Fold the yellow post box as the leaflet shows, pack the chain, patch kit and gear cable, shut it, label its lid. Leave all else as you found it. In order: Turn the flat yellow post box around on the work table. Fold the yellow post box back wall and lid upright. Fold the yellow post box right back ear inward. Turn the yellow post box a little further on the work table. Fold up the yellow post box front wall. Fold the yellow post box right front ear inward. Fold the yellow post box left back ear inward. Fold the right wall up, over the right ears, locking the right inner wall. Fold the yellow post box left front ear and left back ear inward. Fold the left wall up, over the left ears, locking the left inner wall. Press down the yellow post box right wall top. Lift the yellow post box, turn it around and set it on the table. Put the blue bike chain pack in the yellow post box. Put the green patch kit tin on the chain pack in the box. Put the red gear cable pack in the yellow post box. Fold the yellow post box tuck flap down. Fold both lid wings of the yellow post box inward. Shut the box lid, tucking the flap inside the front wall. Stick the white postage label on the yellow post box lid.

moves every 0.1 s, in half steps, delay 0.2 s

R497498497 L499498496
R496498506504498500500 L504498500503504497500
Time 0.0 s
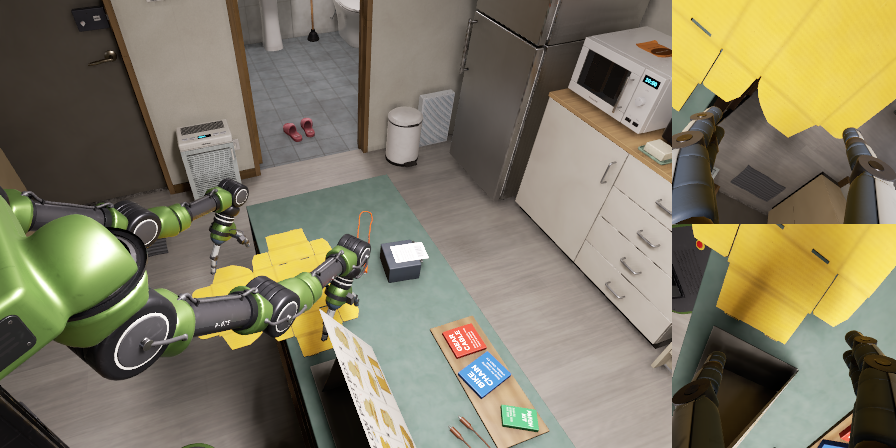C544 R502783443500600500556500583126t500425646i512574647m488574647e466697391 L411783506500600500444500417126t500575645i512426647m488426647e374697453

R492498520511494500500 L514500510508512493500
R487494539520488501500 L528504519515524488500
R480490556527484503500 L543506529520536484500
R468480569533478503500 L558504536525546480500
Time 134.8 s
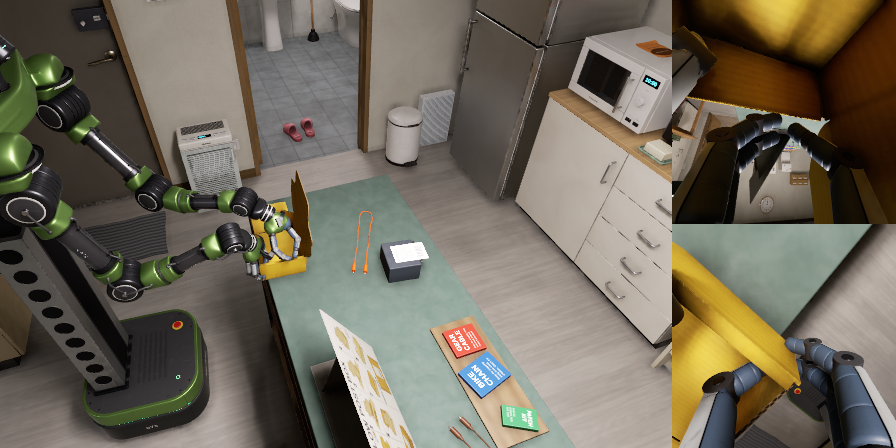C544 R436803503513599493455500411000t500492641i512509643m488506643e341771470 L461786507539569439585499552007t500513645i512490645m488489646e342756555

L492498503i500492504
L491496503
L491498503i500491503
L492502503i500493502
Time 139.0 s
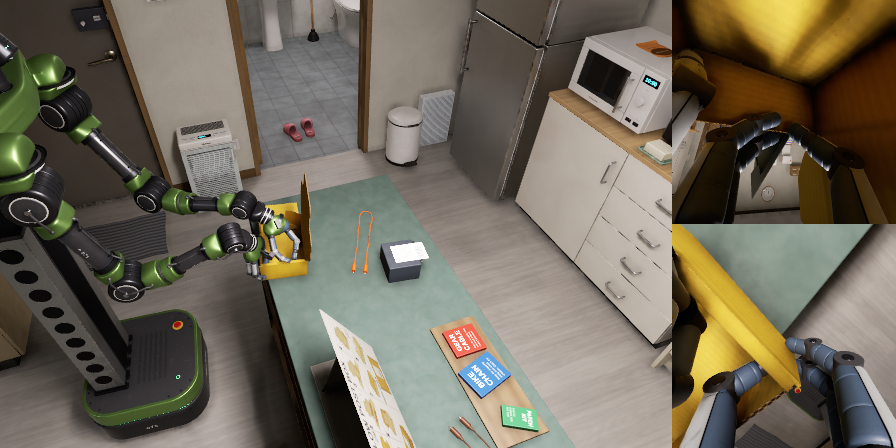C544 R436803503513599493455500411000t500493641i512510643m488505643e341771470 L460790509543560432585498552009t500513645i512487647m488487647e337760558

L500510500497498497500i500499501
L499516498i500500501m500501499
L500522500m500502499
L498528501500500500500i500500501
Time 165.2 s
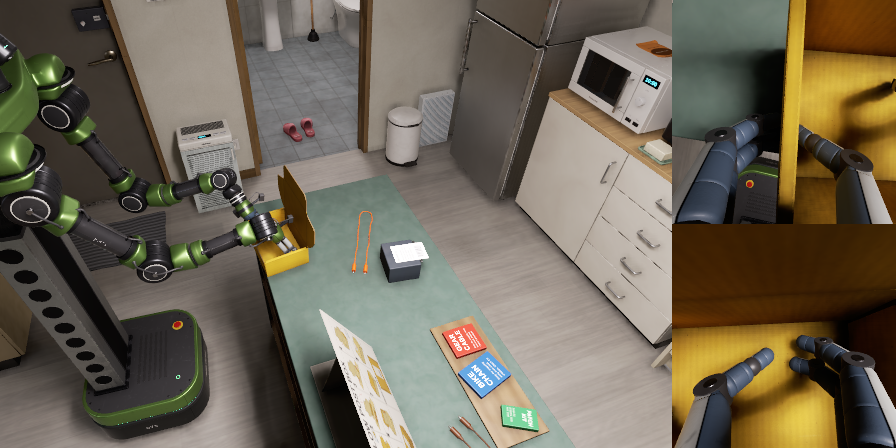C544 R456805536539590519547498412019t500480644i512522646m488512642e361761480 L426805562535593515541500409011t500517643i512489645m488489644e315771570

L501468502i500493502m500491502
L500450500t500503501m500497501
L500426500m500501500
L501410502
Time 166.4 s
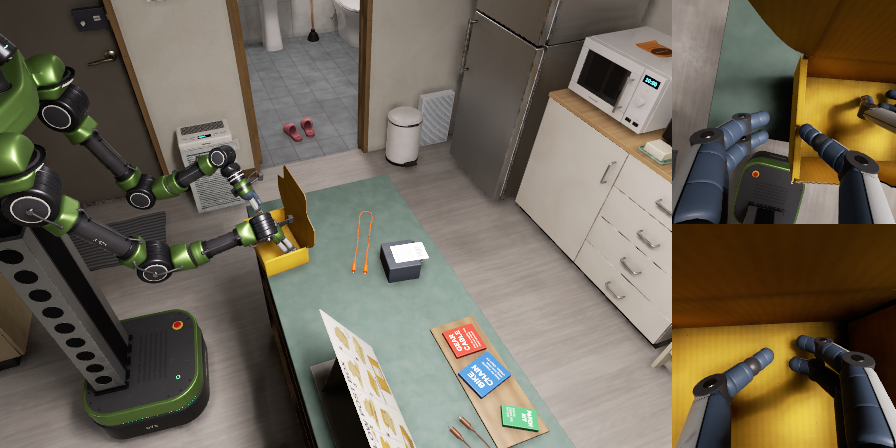C544 R456805536539590519547498412019t500480644i512522646m488512642e361761480 L426787568532594514542500409032t500525645i512476646m488476647e322768572

L498528501
L499526503501500504500
Lt500502502
hold
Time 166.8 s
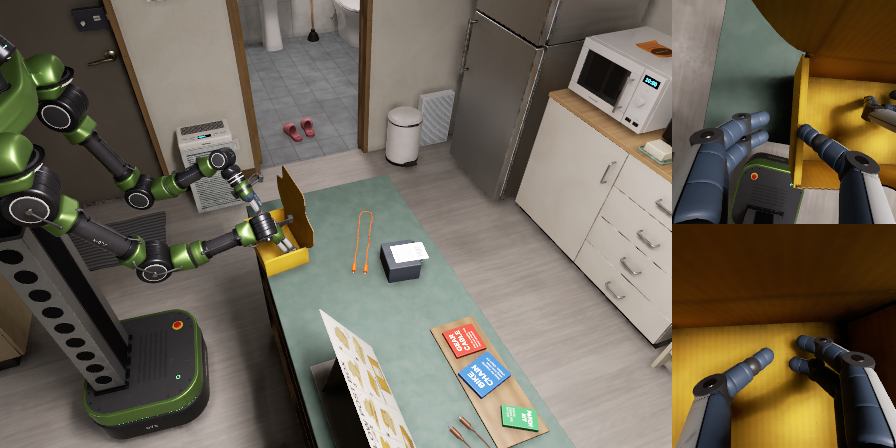C544 R456805536540590519547498412019t500480644i512522646m488512642e362761480 L426788568533593514542498409031t500524644i512476646m488476647e321769572

Lt500503502
Lt500503502
R496510495t500497501m500511505 Lt500506502i500498500m500498500
R496490495t500495501i500502500m500513505 Lt500506503
R497462497t500494501i500504500m500514505 Lt500507503m500499500
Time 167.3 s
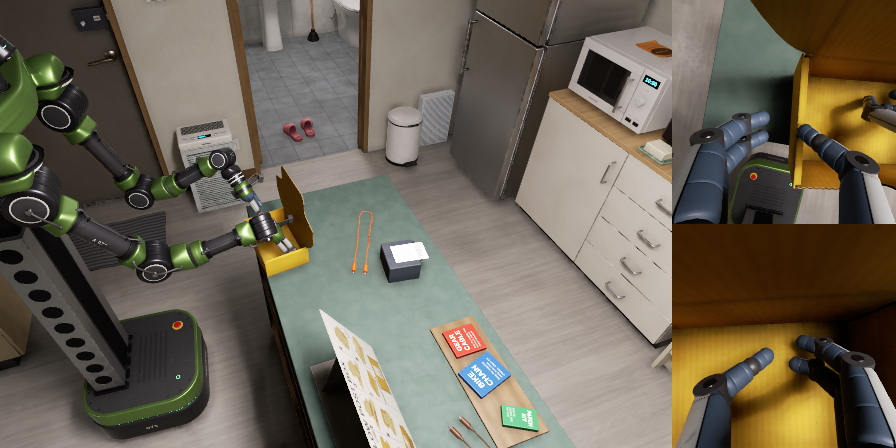C544 R456804535539590519547498412020t500480644i512522646m488512642e362761480 L426788568533593513541498409031t500524644i512476646m488475647e321769572

R499430498t500495501i500504500 Lt500507503
R500406500 Lt500508503
R499398498t500498500
R499410481499502503500 L497512503t500509503
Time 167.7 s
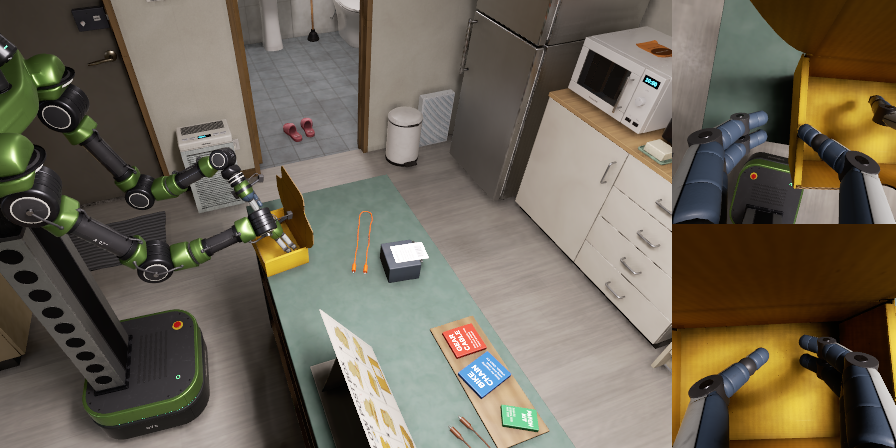C544 R455795535539590518547498412034t500474646i512525647m488525647e362761480 L426788568533593513541498409033t500524645i512474647m488474647e321769572

R500432449498506507500 L498496501
R505462421498508511500 L508480497
R515486407498508511500 L526468488t500507502
R521500411497506510500 L541466483t500501500
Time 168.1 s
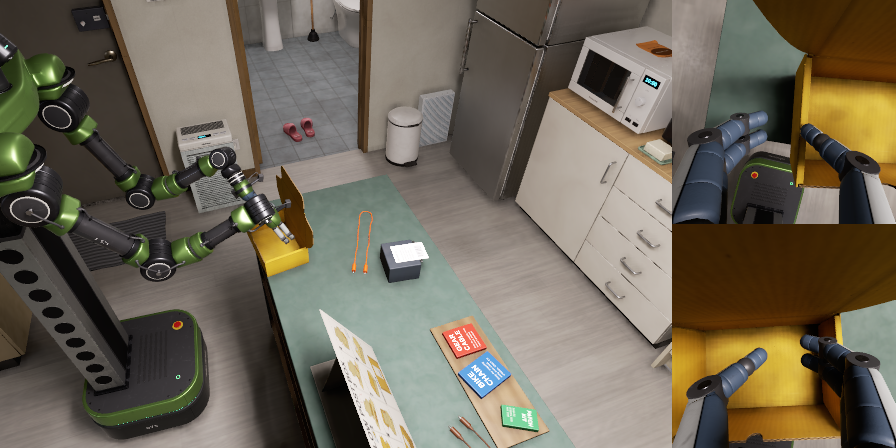C544 R455783528536592517545499410036t500473646i512526647m488526647e365760479 L427787569532594514542499409040t500531647i512474647m488474647e322769572

R522508426496504508500 L546478481t500496498
R517508447 L538492486500502500500t500494498
R509506471499500503500 L523498492
hold
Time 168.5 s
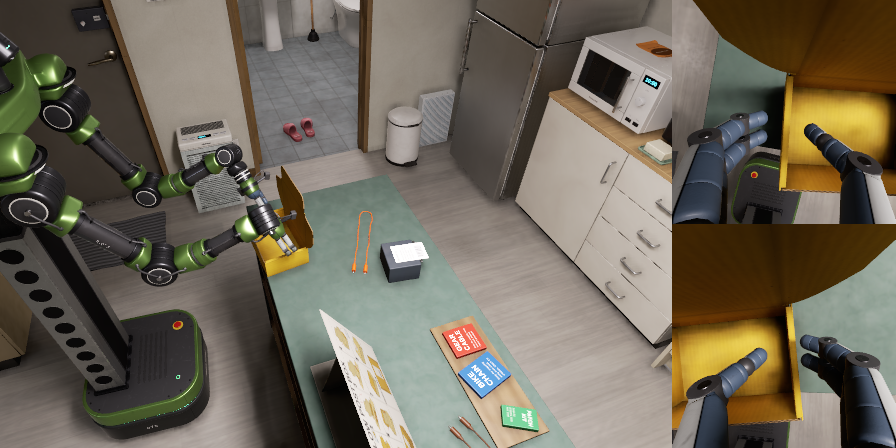C544 R459783515532594514542500409036t500473646i512526647m488526647e368758474 L434783566531594514541500409038t500529646i512474647m488474647e330765571

L500500500
hold
hold
hold
hold
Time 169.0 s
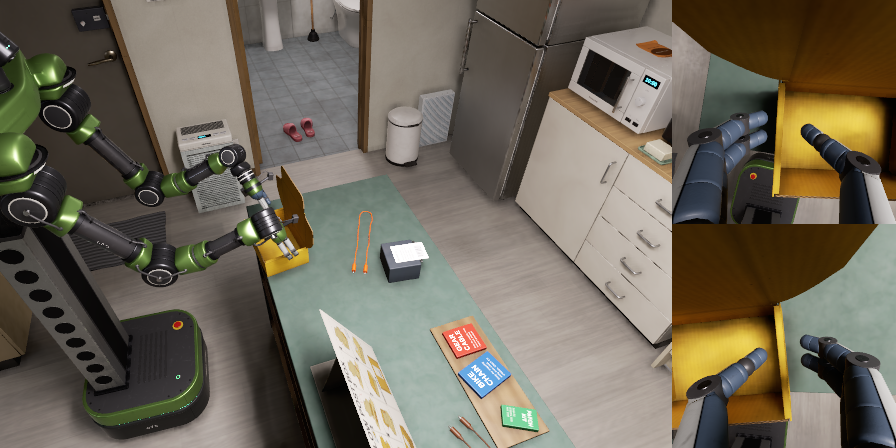C544 R460784513532594514542500409036t500473646i512526647m488526647e369758473 L435783565531594514541500409036t500527646i512474647m488474647e331764571

R496498501 L496500501
R494496500
R492496501
hold
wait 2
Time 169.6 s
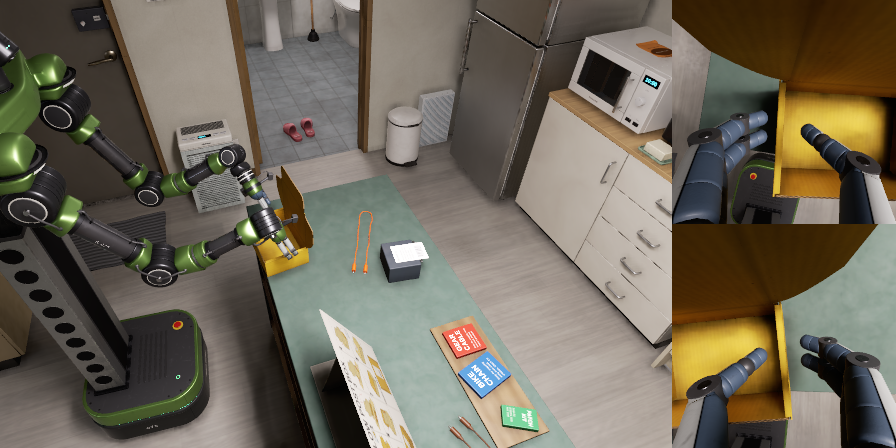C544 R459783514532594514542500409036t500473646i512526647m488526647e368758473 L435783565531594514541500409036t500527646i512474647m488474647e331765571

R499502481
R501506463
R502516459
R500526470
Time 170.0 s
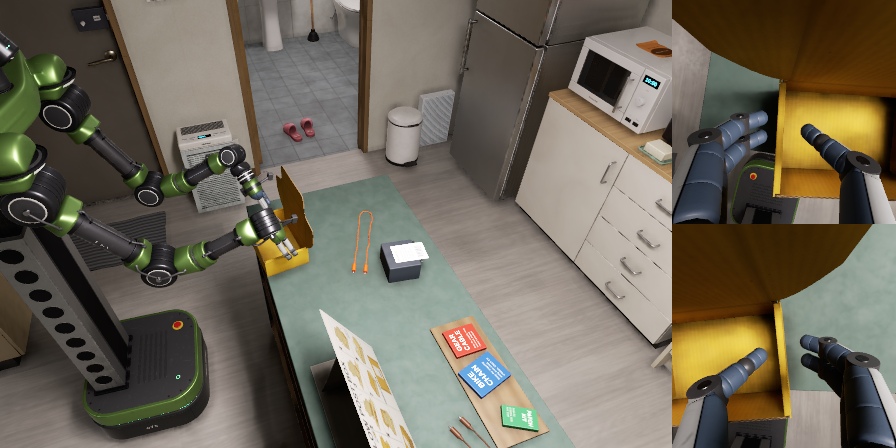C544 R459784511531594514542500409036t500473646i512526647m488526647e368758472 L435783566531594514541500409036t500527646i512474647m488474647e331765571

R498530484
R498528494
R497528499
R497534499 L498500501
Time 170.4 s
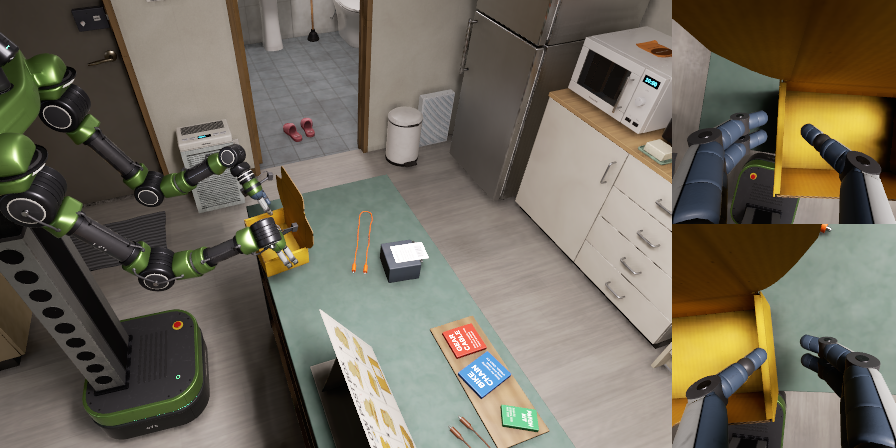C544 R460787507532593515542500409036t500473645i512526647m488526647e367759471 L435783565531594514541500409036t500527646i512474647m488474647e331765571

R499534496
hold
R500528494494500502500t500498502
R499528496t500497503
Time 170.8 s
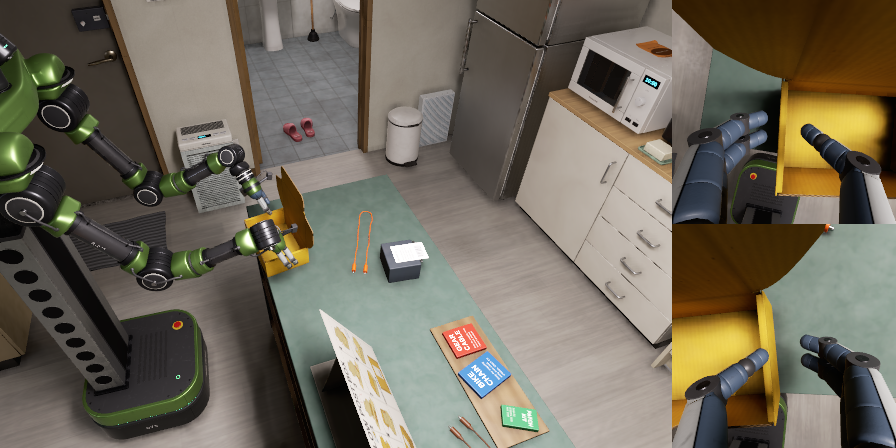C544 R459788508532593517543501410034t500475644i512526647m488526647e367759470 L434783566532594514541500409036t500527646i512474647m488474647e331764571

Rt500496503
hold
Rt500495503
Rt500495504
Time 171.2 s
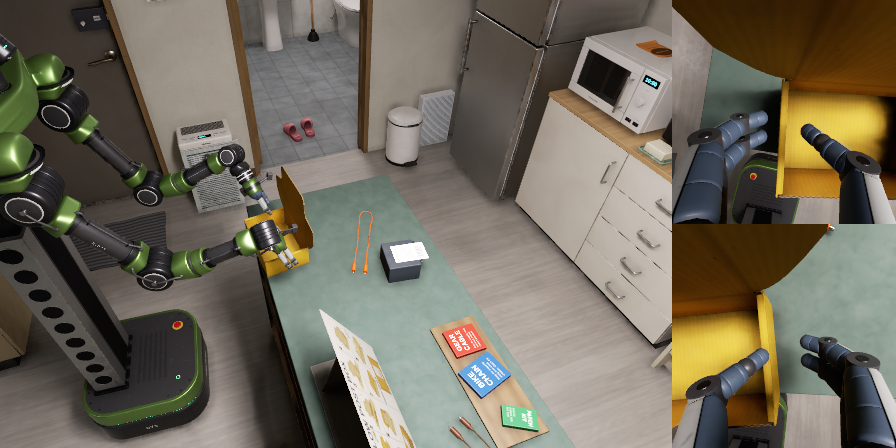C544 R459788508532593517543501410034t500475644i512526647m488526647e367759470 L435783566532594514541500409036t500527646i512474647m488474647e331764571

R498518494t500497502i500499500m500499500 L502504499t500497499i500502500m500502500
R499500492t500505499i500494498m500494498 L501512497t500488497i500508498m500508498
R499486503t500515495i500486496m500486496 L499522498500498500500t500497499i500502499m500502499
R497476520t500525490i500480493m500480493 L497530499t500489497i500509498m500509498
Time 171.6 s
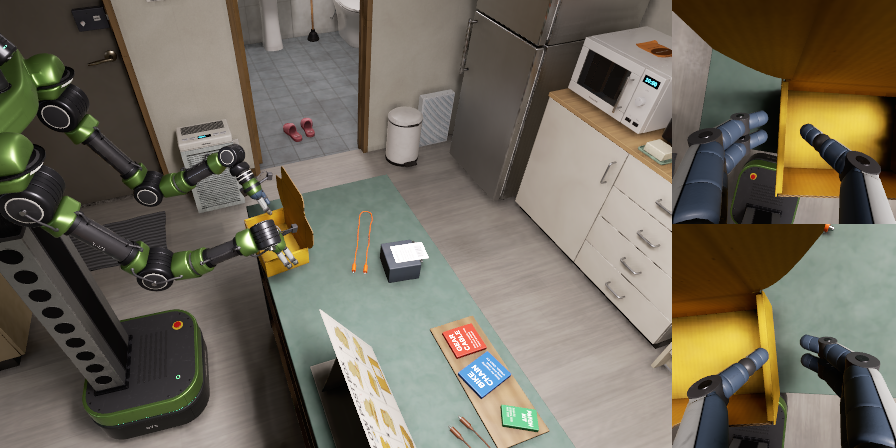C544 R460788507531594516543501410030t500476644i512523646m488523646e367759470 L435785566531594514541500409026t500521644i512478646m488478646e331765571

R494482536t500522491i500483495m500483495 L496534500t500503501i500500501m500499501
R492504537t500489505i500508504m500508504 L496538500t500496500i500503500m500503500
R493530528i500514506 L494542500t500506502i500497501m500497501
R497548514 L496542501m500498501
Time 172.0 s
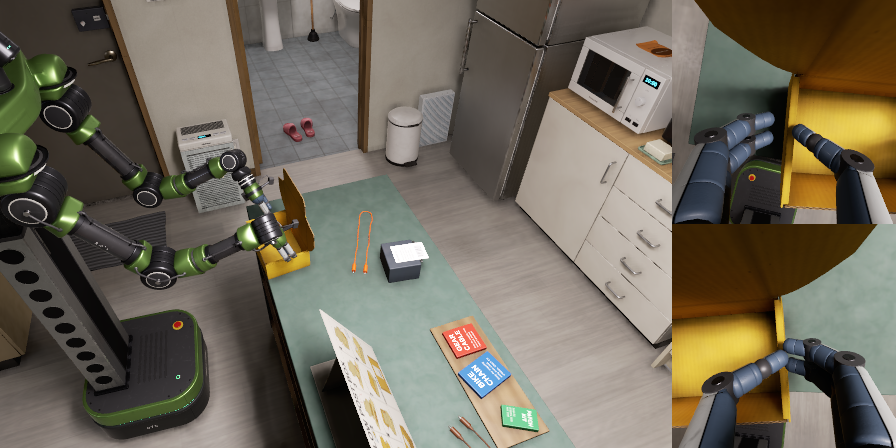C544 R459786512531594514543500410000t500494638i512508642m488509642e368759473 L435790565531594514542500409022t500519644i512480646m488480646e328766571

R500550506m500506501 L498534501
R498546501 L500524500i500499501
R498532501
R496518500
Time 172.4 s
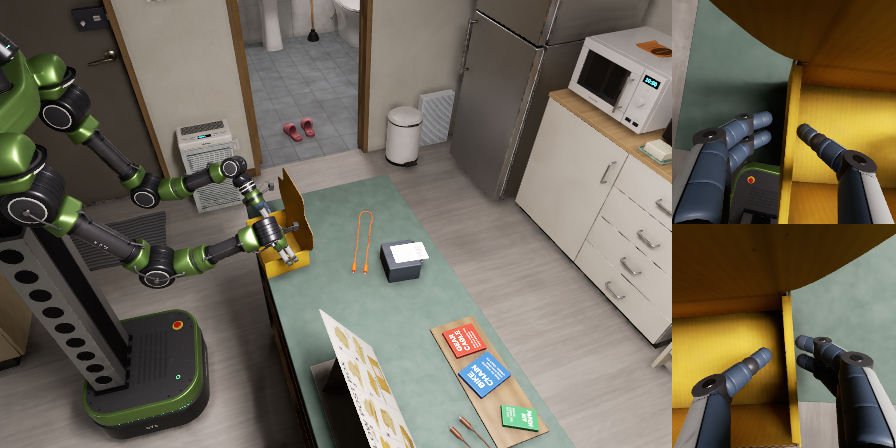C544 R459794514531594514543499410027t500477645i512521647m488521647e366760473 L435796565531594514542500409028t500523645i512478646m488479647e326767571

hold
L498500501
hold
L498500501
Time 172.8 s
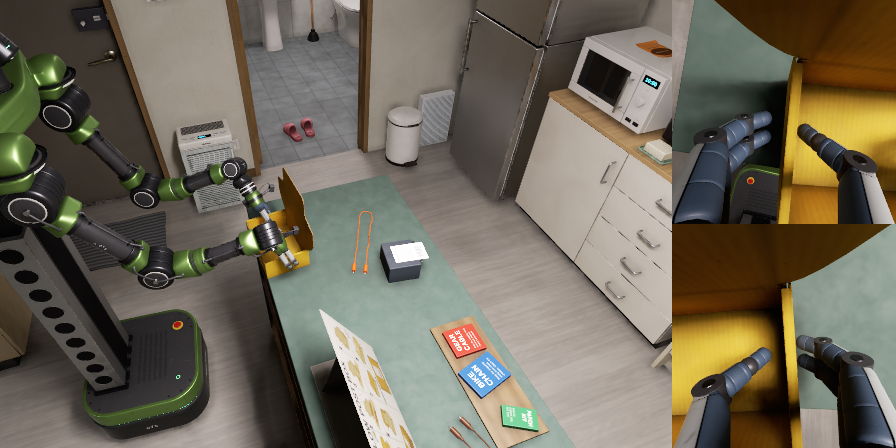C544 R459797513531594514543499410027t500477645i512521647m488522647e365760473 L435797565531594514542500409028t500523645i512478647m488479647e326767571

Rt500504500i500495500m500496500 Lt500496500i500505500m500504500
R498498501t500505500m500495500 Lm500505500
Rt500505500i500494500m500495500 Lt500496500i500506500m500505500
Rt500505500i500499500m500495500 Lt500496500i500506500m500505500
Rt500505500m500495500 Lt500496500i500506500m500505500
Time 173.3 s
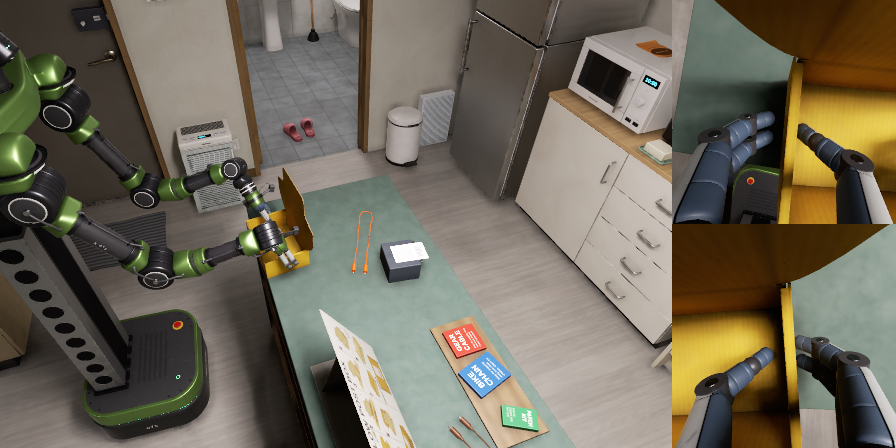C544 R459797513531594514543499410019t500481645i512517647m488518647e365760473 L435797565531594514542500409020t500520645i512483647m488483647e326767571

Rt500505500m500495500 Lt500496500i500506500m500505500
Rt500505500m500495500 Lt500496500i500506500m500505500
Rt500505500m500495500 Lt500496500i500506500m500505500
Rt500505500m500500499 Lt500496500i500501499m500505500
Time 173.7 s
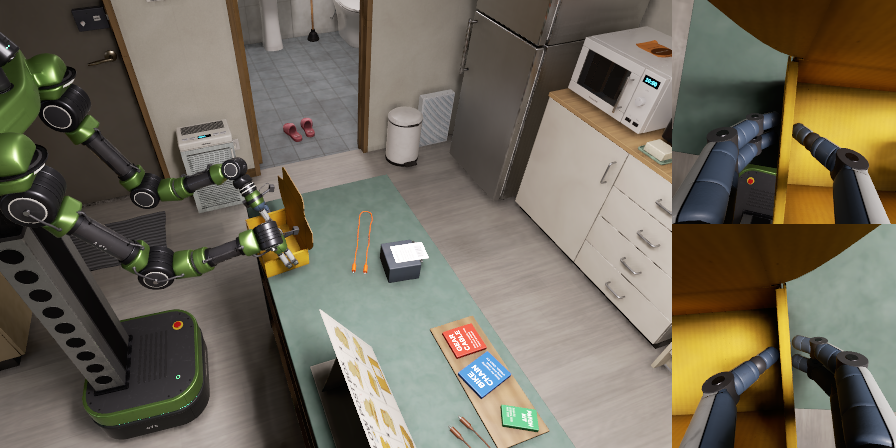C544 R459797514531594514543499410011t500487645i512517647m488513647e366760473 L435797565531594514542500409009t500515645i512489647m488488647e326767571

Rt500502499i500497499m500497499 Lt500499500i500503499m500501500
Rt500507497i500493498m500492497 Lt500494497i500507497m500505497
Rt500511494i500489496m500487495 Lt500488494i500511495m500509495
Rt500513493i500489496m500486494 Lt500485493i500513494m500511495
Rt500513493m500486494
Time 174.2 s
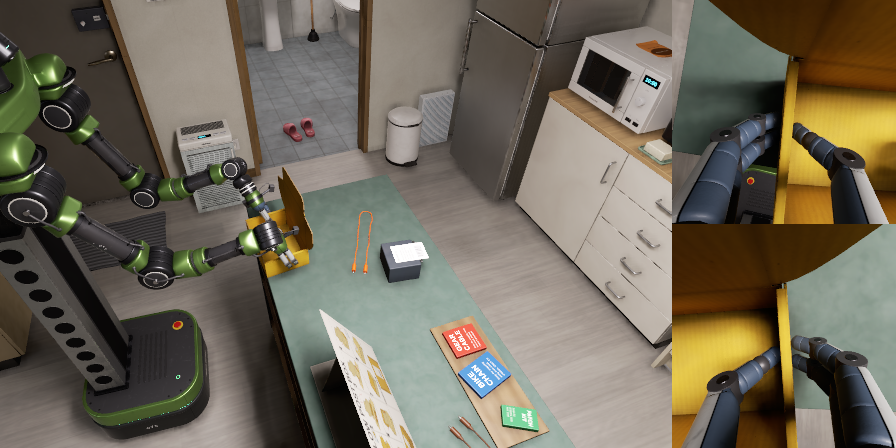C544 R459797514531594514543499410006t500490645i512514646m488513647e366760473 L435797565531594514542500409006t500513645i512491647m488490647e326767571

Rt500513494 Lt500487494
Rm500486495
hold
hold
hold
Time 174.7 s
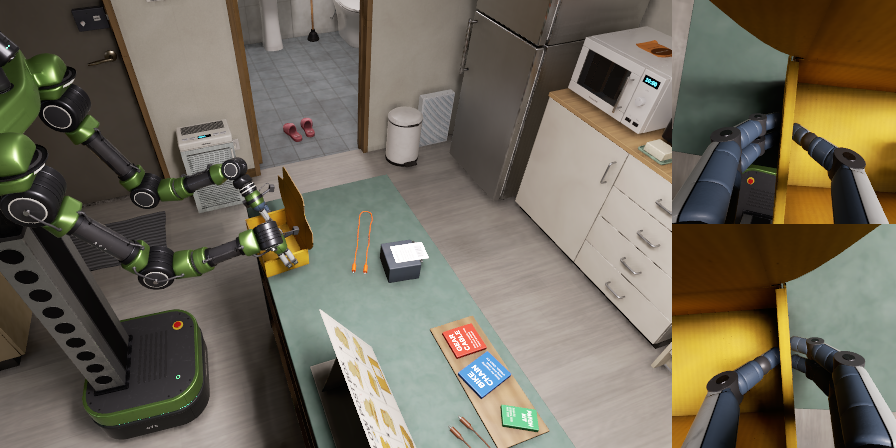C544 R459797514531594514543499410004t500491644i512513646m488512647e365760473 L435797565531594514542500409005t500512645i512491647m488491646e326767571

hold
L497496499
R498496501
hold
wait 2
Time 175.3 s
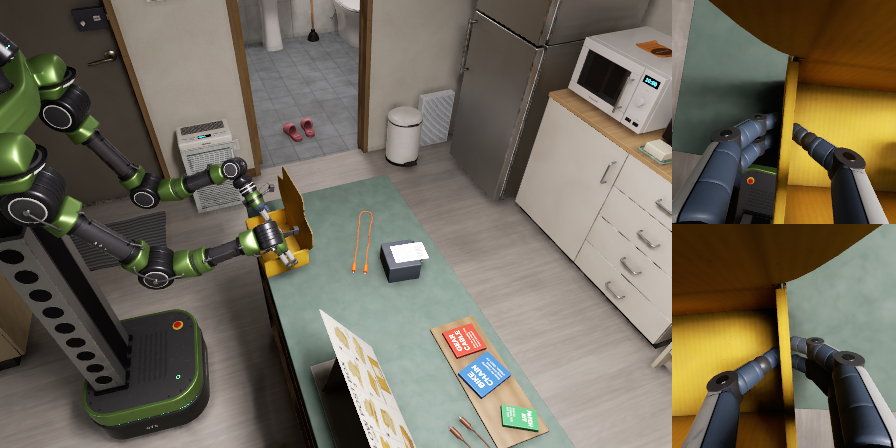C544 R459797513531594514543499410004t500491644i512513646m488512647e366760473 L435797565531594514542500409005t500512644i512491647m488491646e326767571

R498478501 L497480499
R496458500 L497460499
R489438500 L492438501500502500500
R475432501500502500500 L479430501
R449436502500506500500 L458434503500506500500
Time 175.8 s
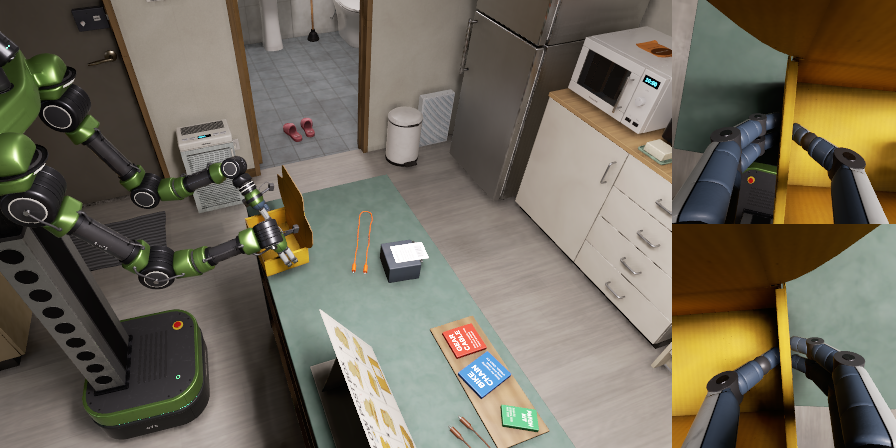C544 R459793513531594514543499410004t500491644i512513646m488512647e366760473 L435793565531594514542500409005t500512644i512491647m488491646e327766571

R422446501500508500500 L436446505500508500500
R400458501500510500500 L419460506500510500500
R389466500502510499500 L409468508500510500500
R386472502501510502500 L407472507500512500500
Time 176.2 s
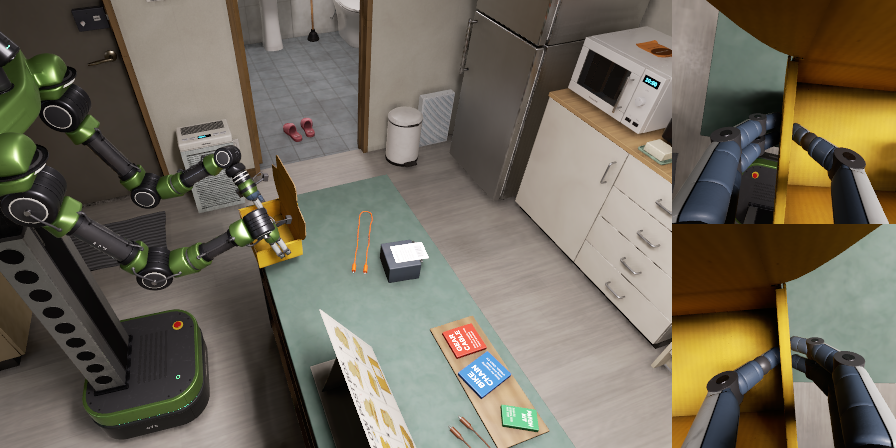C544 R450783513532594513540499408004t500491644i512513646m488512647e359764473 L428782566532594513539500408005t500512644i512491647m488491646e323768571

R386474502501512502500 L407474507500512500500
R386474502501512502500 L407474507499512503500
R386474502500512500500 L407474507499510503500
R386474502500510500500 L407474507499510503500
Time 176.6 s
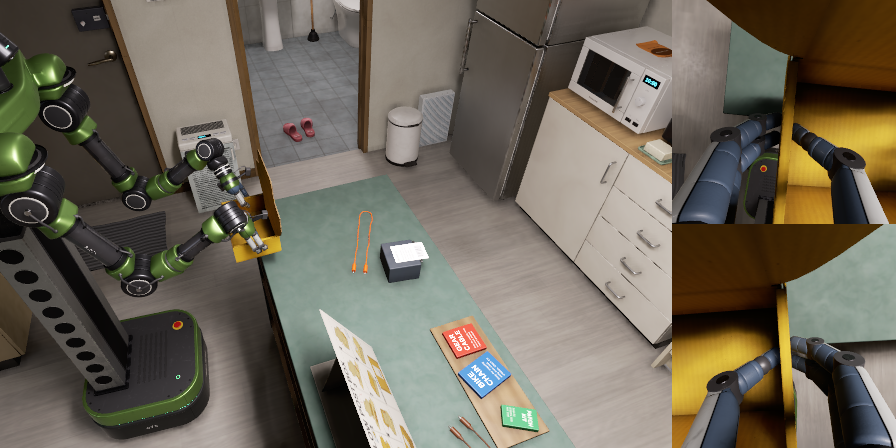C544 R431778513533594511534499406004t500491644i512513646m488512647e345770471 L412778567533594511533500405005t500512644i512491647m488491646e313771572

R389476500500510500500 L408476506500510500500
R404478499501510502500 L420478504500510500500
R423482501501508502500 L437484504500508500500
R451490501 L460490502
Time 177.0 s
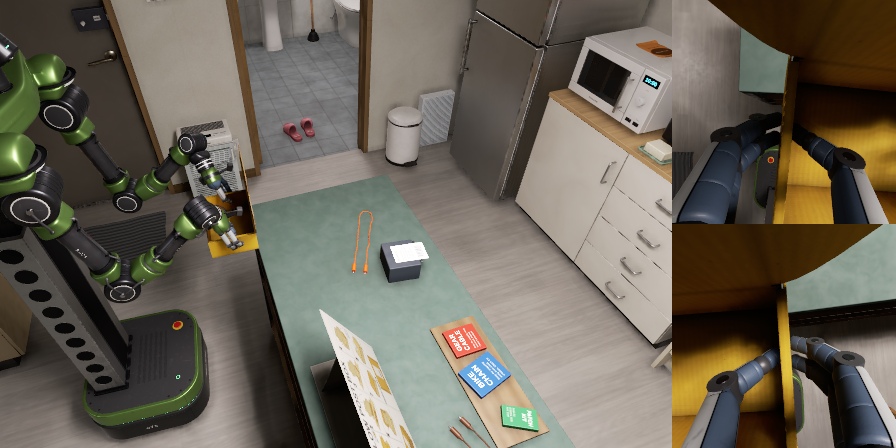C544 R412773513534594509528499404004t500491644i512513646m488512647e332773469 L397773569534594509527500404005t500512644i512491647m488491646e304774572

hold
hold
hold
hold
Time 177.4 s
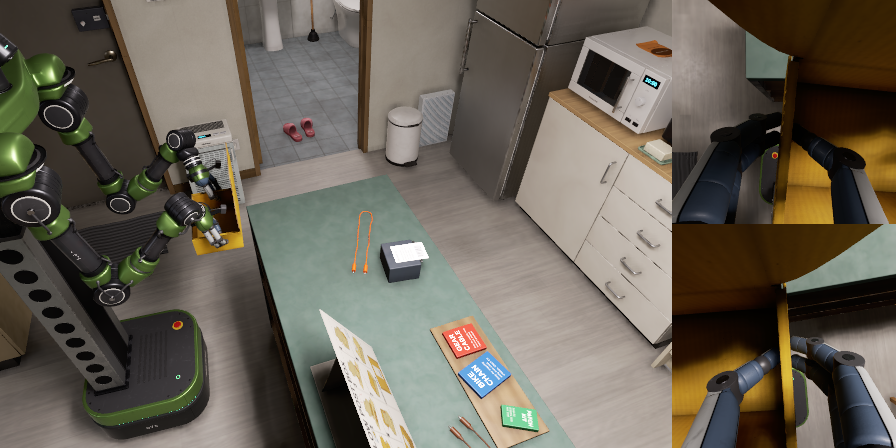C544 R405772513533594508525499403004t500491644i512513646m488512647e328774468 L390772569534594508524500403005t500512644i512491647m488491646e301774572

R497496499t500512495m500485494 B500502499
L497498499500502500500 B500505496
B501510493
B501514491
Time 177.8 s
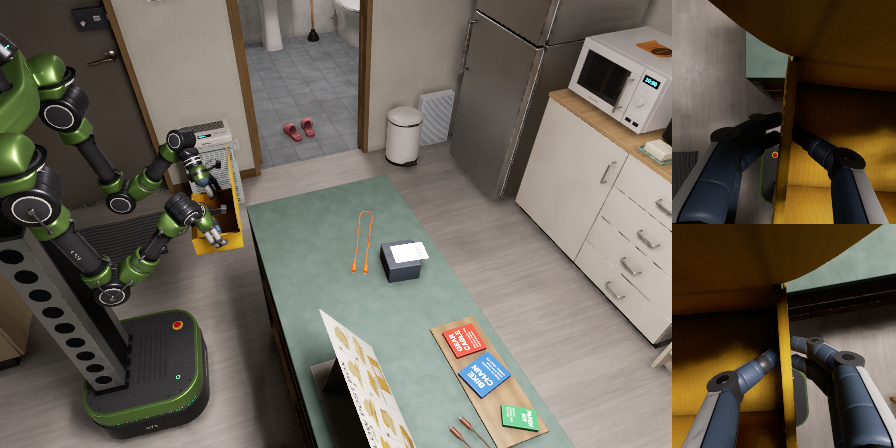C544 R405772513533594508525499403004t500491645i512513646m488512647e328774468 L390772569534594508524500403005t500512644i512491647m488491646e301774572

B501518489
B501521486
B502525483
B502529480
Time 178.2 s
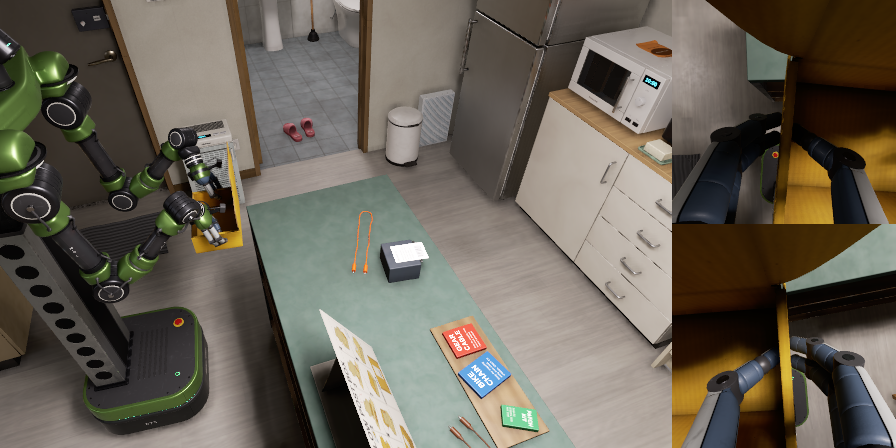C544 R403772516533594507522499402004t500491645i512513646m488512647e325774474 L391772572534594507520500402005t500512644i512491647m488491646e302774579

L498498501 B502533478
B502536476
B503540474
B503543471
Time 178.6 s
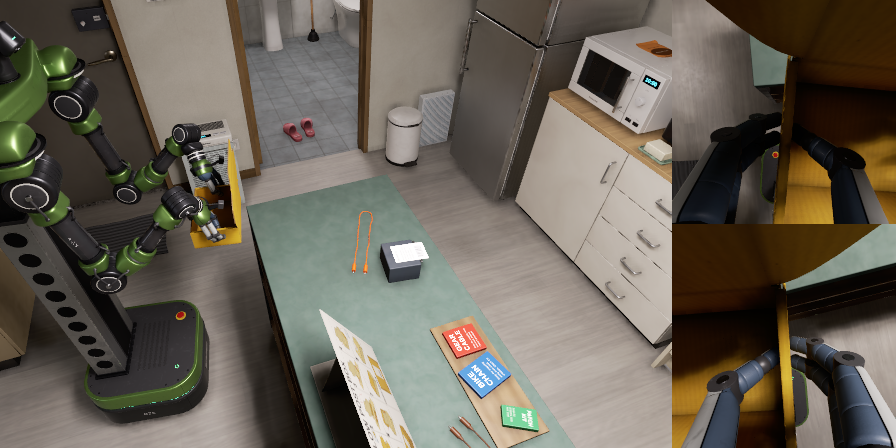C544 R401772521534594505516500401004t500491645i512513646m488512647e320774485 L392772578534594505515500401005t500512644i512491647m488491646e304774591

B504546469
B504549467
B504553465
B504556463
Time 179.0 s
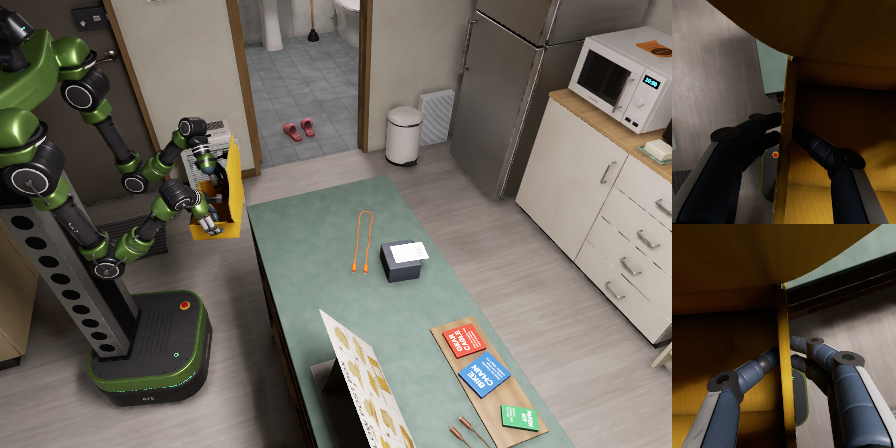C544 R398771529534594502508499400004t500491645i512513646m488512647e315774501 L394772587534594502506500400005t500512644i512491647m488491646e308774608

B505558461
B506560460
B506563458
B506566456
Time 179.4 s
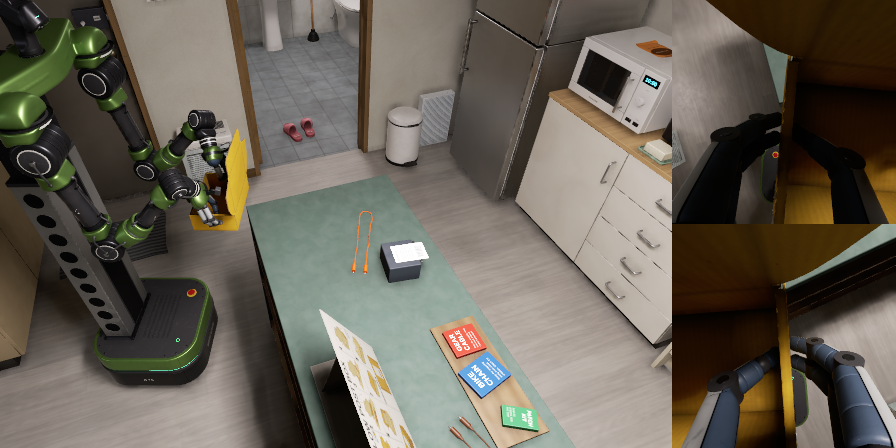C544 R396771540534594498496499400004t500491645i512513646m488512647e310774521 L398771598534594498495500400005t500512644i512491647m488491646e315774629

B506568455
B506569454
B506570453
B507572451
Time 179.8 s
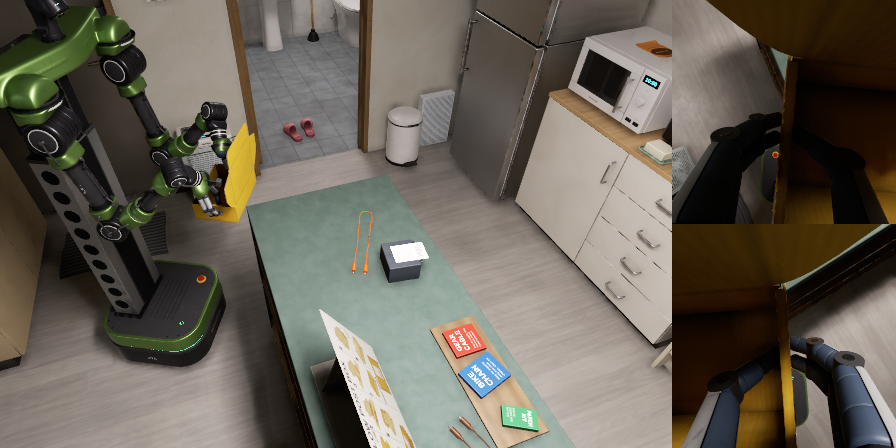C544 R395772553534594494483499401004t500491645i512513646m488512647e307774546 L405772610534594494482500402005t500512644i512491647m488491646e327774652

B507574450
B507575450
B507576450
B508577449
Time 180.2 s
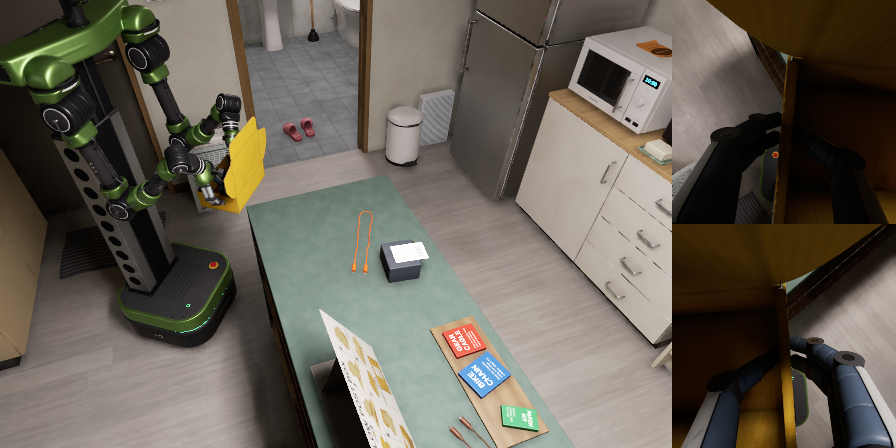C544 R396772569532594488467499405004t500491645i512513646m488512647e307774573 L415772623532594488466500406005t500512644i512491647m488491646e342774675

B508577448
B508577448
B507577448
B507578448
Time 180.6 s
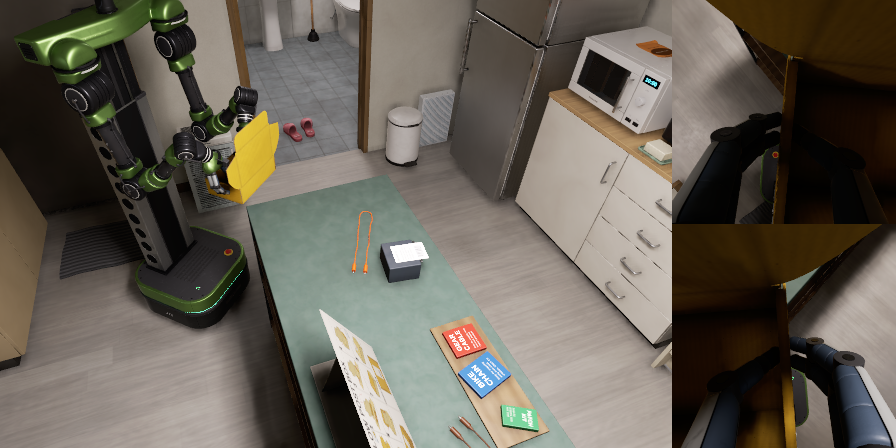C544 R399771582530594484455499411004t500491645i512513646m488512647e312774601 L425772633531594484454500411005t500512644i512491647m488491646e362774696

B507577449
B508577449
B507576449
B507575450
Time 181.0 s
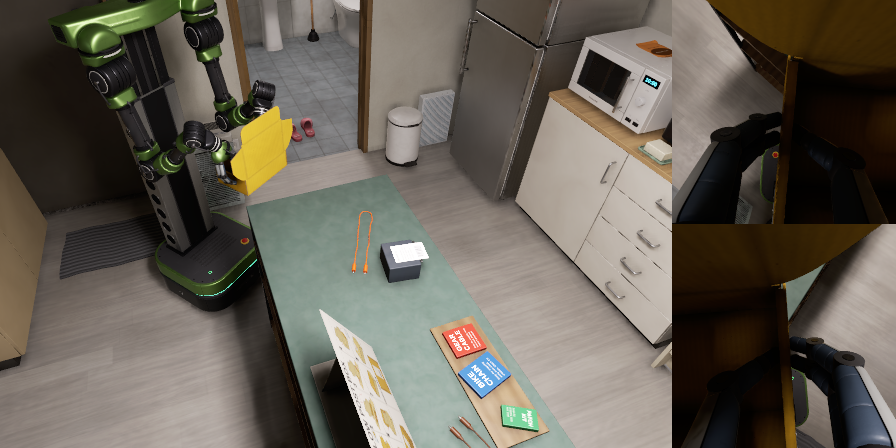C544 R404771596528594480442499419004t500491645i512513646m488512647e321774629 L437772643528594480441500420005t500512644i512491647m488491646e385774715

B507573451
B507572451
B507571452
B506570454
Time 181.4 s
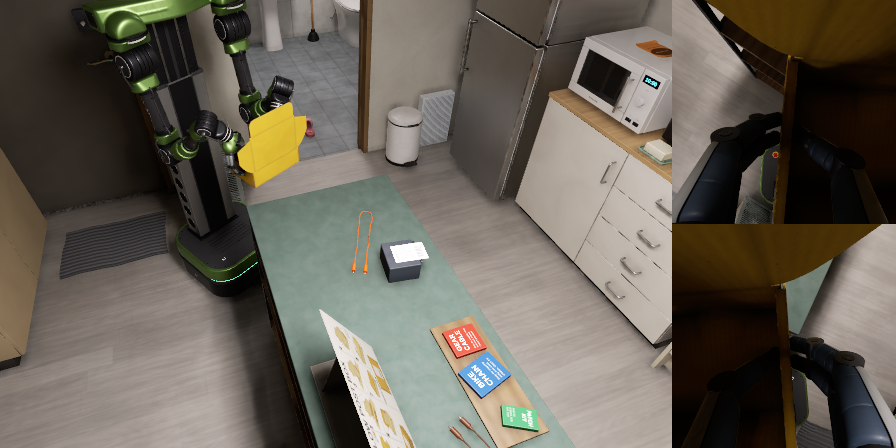C544 R411771609524594476431499428004t500491645i512513646m488512647e334774653 L451772650524594476429500429005t500512644i512491647m488491646e410774729

B506568455
B506565456
B506563458
B505561460
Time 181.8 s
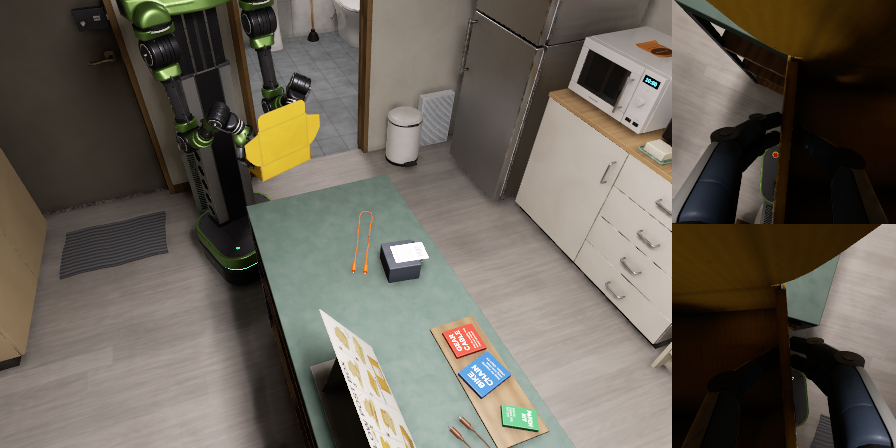C544 R419771620521594473421499438004t500491645i512513646m488512647e349774674 L464772655521594472420500440005t500512644i512491647m488491646e434774738

B505558461
Lt500488495m500511495 B505555462
B504553465
B504550467
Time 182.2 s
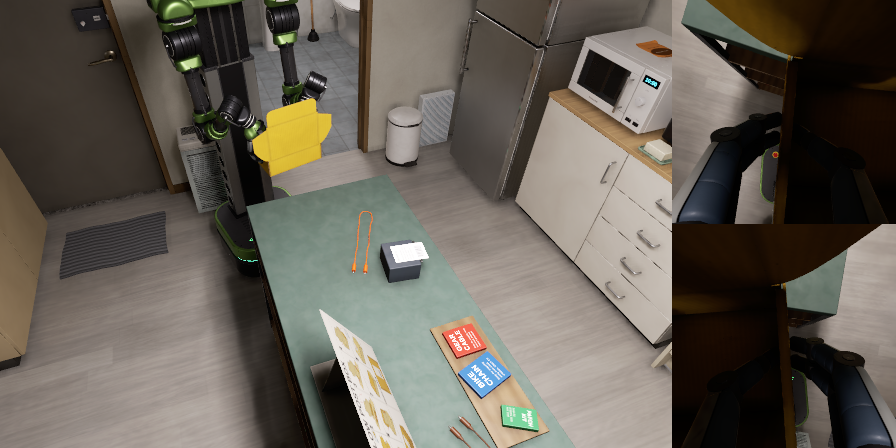C544 R427771628517594470415499448004t500491645i512513646m488512647e363774689 L476772658517594470414500450005t500512644i512491647m488491646e456774744

B503546469
B503543471
B503540473
B503537476
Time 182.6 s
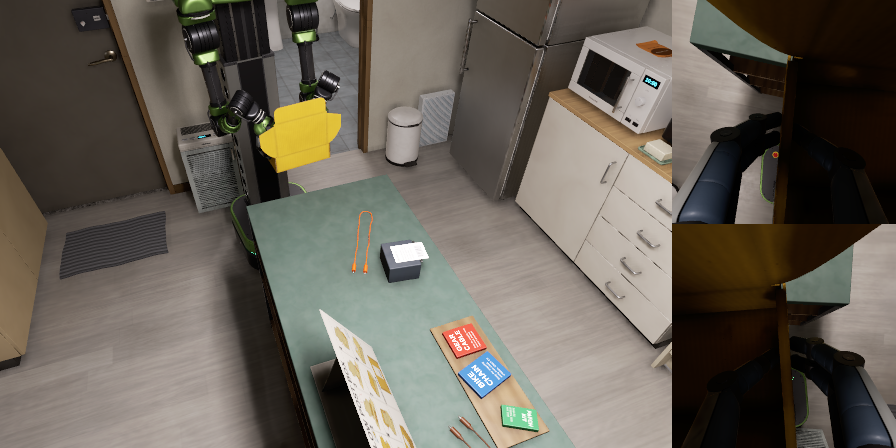C544 R435772634514594469410499457004t500491645i512513646m488512647e377774701 L486772659514594469409500458005t500512645i512491647m488491646e474774747

B502533478
B502529481
B502525483
B501521486
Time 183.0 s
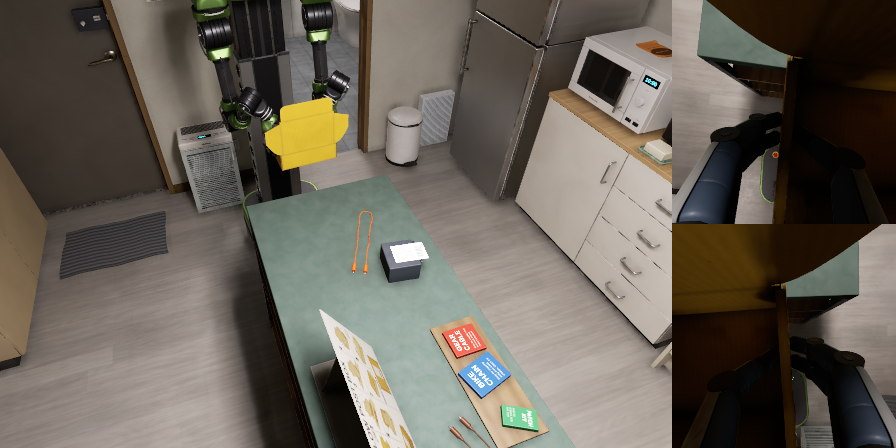C544 R440772638512594468407499463004t500491645i512513646m488512647e387774709 L494772659512594468406500465005t500512645i512491647m488491646e487774748

B501517488
B501514491
B501510493
B500506496
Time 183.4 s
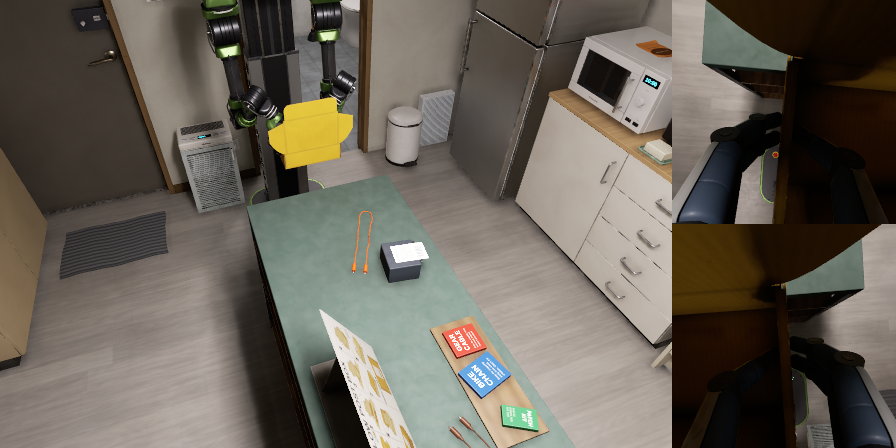C544 R444771640511594468406499467004t500491645i512513646m488512647e392774712 L498772659511594467405500469005t500512645i512491647m488491646e494774748

hold
hold
Ri500492497m500485493
hold
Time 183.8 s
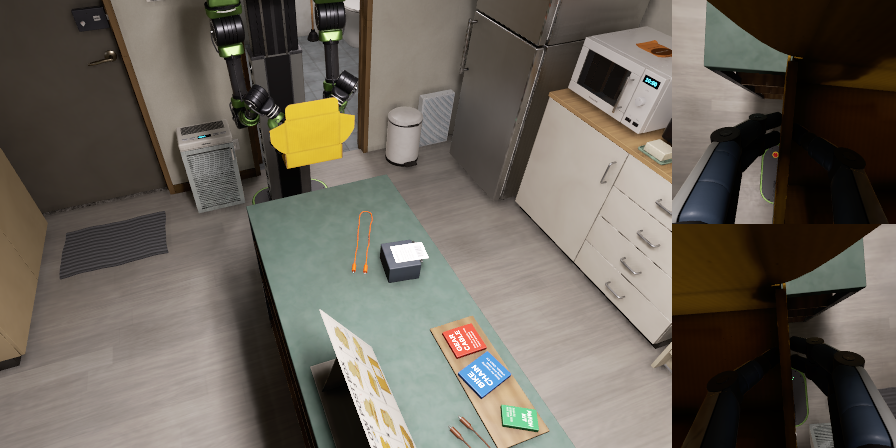C544 R445772641510594468405499468004t500491645i512513646m488512647e393774713 L499772659510594467405500470005t500512645i512491647m488491646e495774748

hold
hold
hold
B500502498
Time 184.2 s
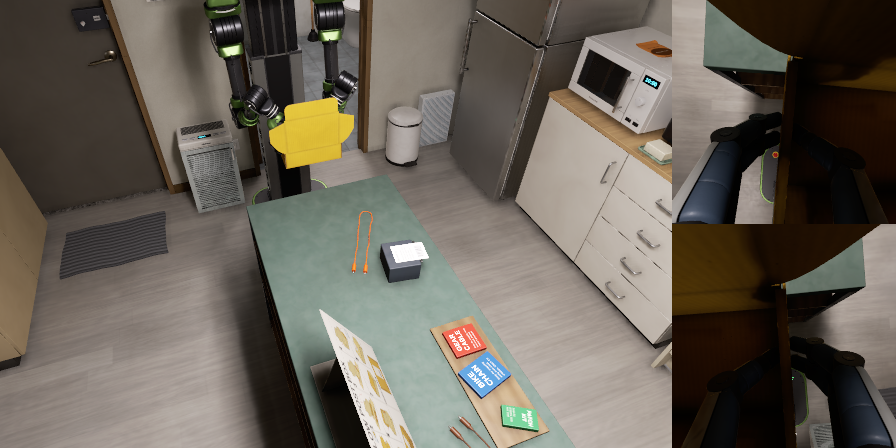C544 R444772640510594468405499468004t500491645i512513646m488512647e393774713 L499772659511594467405500469005t500512645i512491647m488491646e495774748

B500506496
B500511493
B500515490
B500519487
